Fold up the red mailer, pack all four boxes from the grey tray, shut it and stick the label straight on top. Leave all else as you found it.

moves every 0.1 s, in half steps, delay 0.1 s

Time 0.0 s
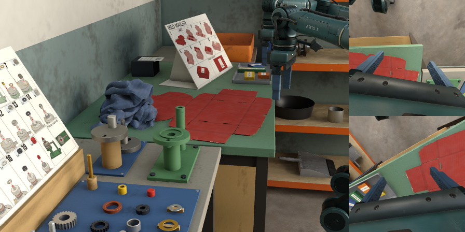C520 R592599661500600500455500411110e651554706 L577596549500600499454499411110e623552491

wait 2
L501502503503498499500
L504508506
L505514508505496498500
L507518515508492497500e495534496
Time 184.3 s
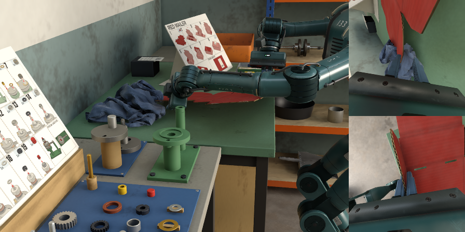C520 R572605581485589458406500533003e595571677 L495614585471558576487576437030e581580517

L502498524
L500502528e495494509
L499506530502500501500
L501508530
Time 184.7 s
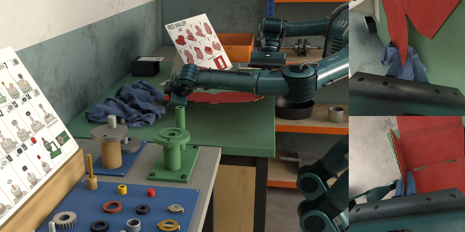C520 R572605581486589458406500533003e595571677 L495613589471558576487576437030e580579519

L501510530
L499508530
L501506530
L501506526
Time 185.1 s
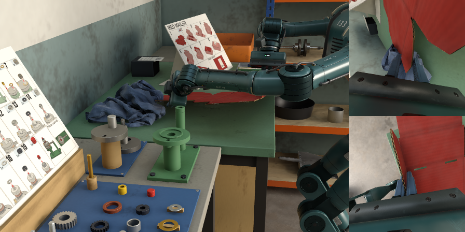C520 R572605581485589458406500533003e595571677 L495615596471557577487577438030e578580522

L501504515502500501500
hold
L499500502
L499500502500500500470
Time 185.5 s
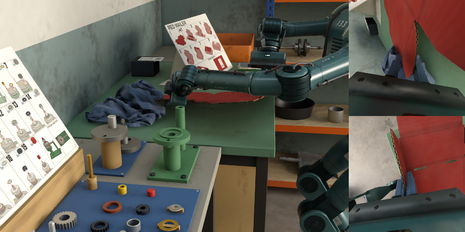C520 R572605581485589458406500534003e595571677 L495616600471557577487577438030e578581523

hold
L500498500
R501500498500496500500
hold
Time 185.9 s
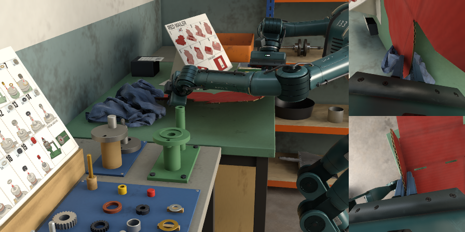C520 R572605581485589457406501534003e595571677 L495616600471557577487577438012e578581524

hold
hold
hold
hold
L501500498
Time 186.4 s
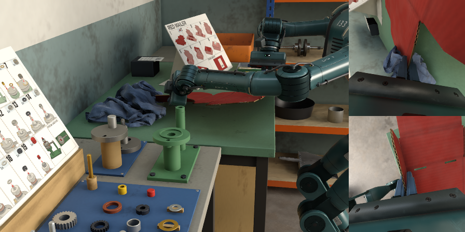C520 R572605581486590458406501533003e595571676 L495615600471556578487578439002e578581523

hold
hold
L499500502
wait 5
Le500514504
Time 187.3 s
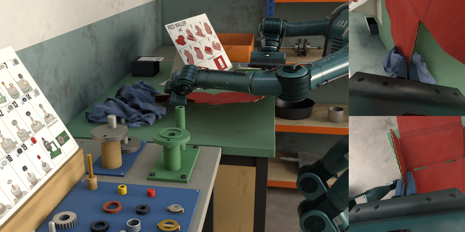C520 R572605581486590458406500533003e595571676 L495615600471556577487578439002e578581523

Le504526506
Le505534508
L500500500e503530510
Le505530510
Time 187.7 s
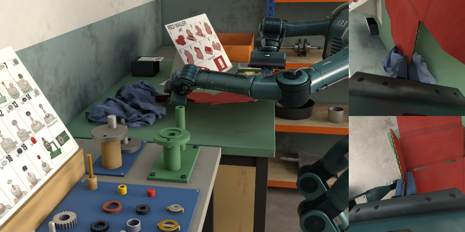C520 R572605581486590458406501533003e595571677 L495615600471556577487578438002e578585524

Le503532514
L500500500497500501500e503530516
L501500503485502505500e498510512
L500498504470502510500
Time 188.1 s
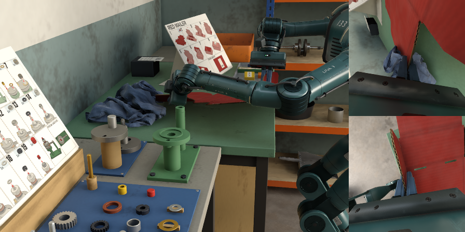C520 R573605581486589458406501533003e595571677 L495615600471557577487577438002e579592527

L502496507461504513500
L502496507460504515500
L503498508461504513500
L503498508461504513500
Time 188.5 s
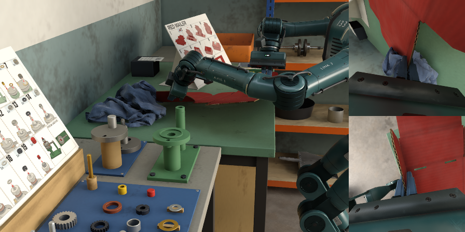C520 R573605581486590458406501533003e595571677 L495614601467572562479558421002e577587529

L503498508459504512500
L502498507459504512500
L503498510459504512500
L503500508461504513500
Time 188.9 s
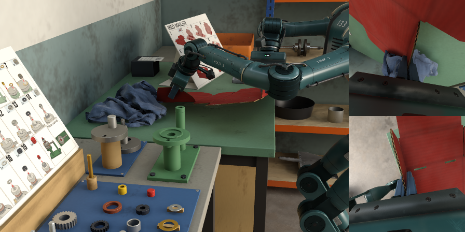C520 R573605581486590458406501533003e595571676 L495613602461583539472530409002e573581533

L503502508461504513500
L503502508461504513500
L503502510461504513500e489478534
L503502510461504513500e487476540
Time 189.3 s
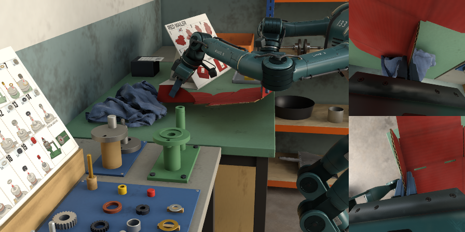C520 R573605581486590458406501533003e595571676 L496613604453587515468499405002e570577540

L503504508461504513500
L503504508459504512500
L502504507459504512500
R500500500495498502500 L502506507461504513500
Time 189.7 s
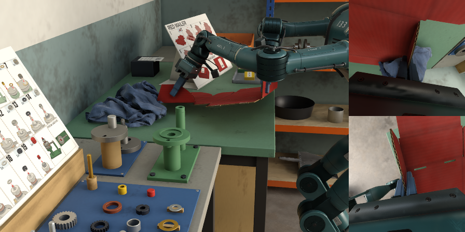C520 R573605581486590459406501533003e595571676 L497613606444583491467468411002e568573548

R500500500 L502506505461504513500
L502506505462504511500
L502506505474502507500
L501504503
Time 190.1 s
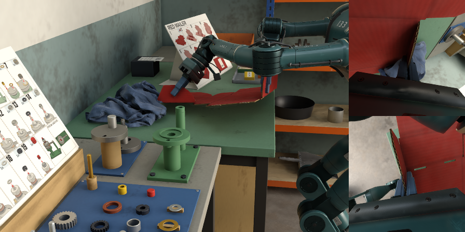C520 R573605581486590458405500532003e595571677 L497614607436571470469441425002e567572557

R499498497496500500500 L500502500498500499500
hold
hold
R513500494 L512502496
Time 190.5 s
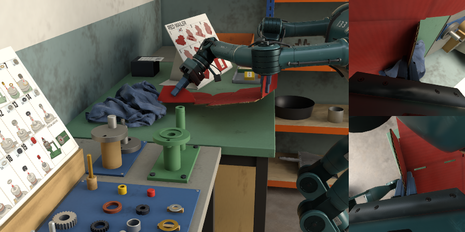C520 R572605581486590458405501533003e595571677 L497614608435568467470437428002e567572559

R525500490 L526502493
R530500488 L532504489
R530498488 L530504488e501496481
R528498487 L530504490e501494479
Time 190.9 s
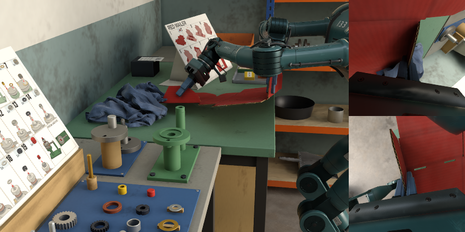C520 R578605580486590458405500533003e595571676 L502614606434568467470437428002e567572556

R530500488 L531502491
R530502488 L531504491
R528498489 L528500489
R517500494 L517502494
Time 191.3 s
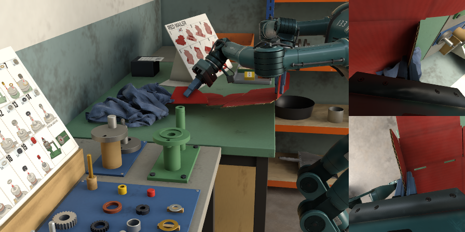C520 R584605577486590458406500533003e595570674 L509614604434568467470437428002e568572551

L507502498
R499498497496500500500
R499498497
hold
hold
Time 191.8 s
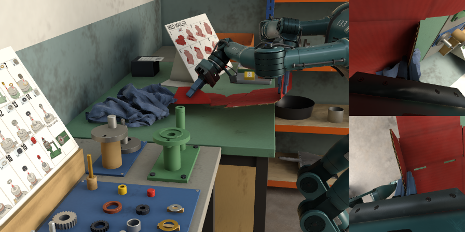C520 R586605577486590458406501533003e595570674 L510614604435568467470437428002e568572550

hold
hold
R499498497
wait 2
L499500497518498492500
L498498495538496484500
L497496490547494484500
L497498490545494483500
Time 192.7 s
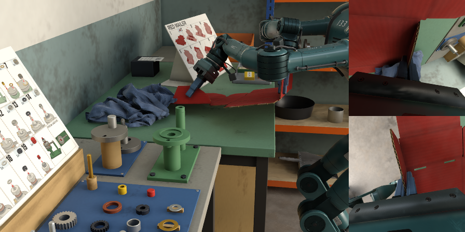C520 R586605577486590458406500533003e595570674 L510614603440577480468453418002e569573545

L497498492545496483500
L497500492545496483500e517510449
L497500490545494483500
L497500490545494483500
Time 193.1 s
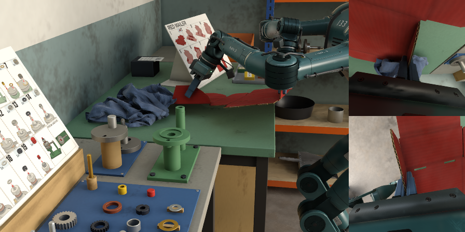C520 R586605577486590458406501533003e595570674 L509613601449586506467487407002e572575534

L497500490540496485500
L497502492537496486500
L498502495530496488500
L498502495521496491528
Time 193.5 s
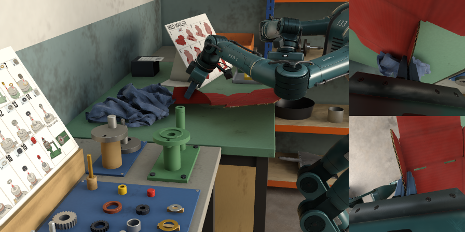C520 R586605577486590458406501533003e595570674 L509613599458585531470519407002e577579524

L499502497513498494500
L499502497510498495500
L499498497508498497500
L500496496505498498500
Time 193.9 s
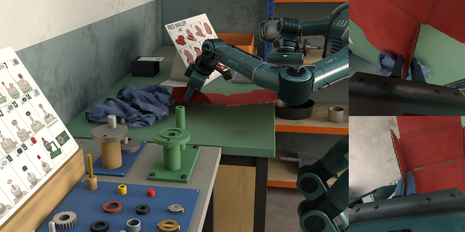C520 R585605577485589457406501533003e595570674 L508613598461583539472530409025e579582522

R500500500500500500500 L506482489504500500500
L513466482504500500500
L515456478503500499500
L517456479503500499500
